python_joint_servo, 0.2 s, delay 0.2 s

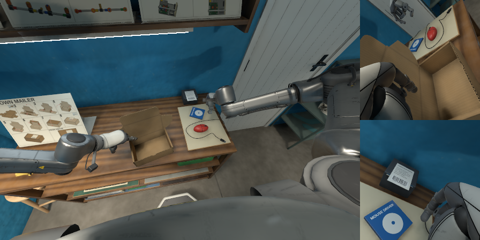R joints 67 69 -100 118 24 -56 108, 622 -279 981, 2 6 -100, 98 -19 1, 33, tips 14 17 125, 16 87 128, 6 47 80, -11 44 71. L joints 72 79 -123 133 -20 -27 77, 447 218 976, 22 5 -97, -49 87 -6, 73, tips 9 10 133, 16 -112 134, 6 -47 80, -11 -43 71. Torso joints 851. Base. Head -10 52. Camera 129 -12 1542, 60 -11 -79, -17 -99 0
right.servo_j([1.173, 1.206, -1.743, 2.066, 0.417, -0.975, 1.878])
right.gripper.move(0.033)
right.move_thumb(0.014, 0.017, 0.125)
right.move_index(0.016, 0.087, 0.128)
right.move_middle(0.006, 0.047, 0.080)
right.move_ring(-0.011, 0.044, 0.071)
left.servo_j([1.257, 1.372, -2.150, 2.320, -0.342, -0.469, 1.341])
left.gripper.move(0.073)
left.move_thumb(0.009, 0.010, 0.133)
left.move_index(0.016, -0.112, 0.134)
left.move_middle(0.006, -0.047, 0.080)
left.move_ring(-0.011, -0.043, 0.071)
torso.move(0.851)
base.move(0.000, 0.000, 0.000)
head.move(-0.171, 0.909)

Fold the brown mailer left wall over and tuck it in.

right.servo_j([1.136, 1.049, -1.646, 1.833, 0.603, -1.211, 2.191])
right.gripper.move(0.020)
right.move_thumb(0.015, 0.026, 0.122)
right.move_index(0.017, 0.077, 0.124)
left.servo_j([1.292, 1.029, -2.157, 2.248, -0.303, -0.660, 1.246])
left.move_index(0.016, -0.112, 0.135)
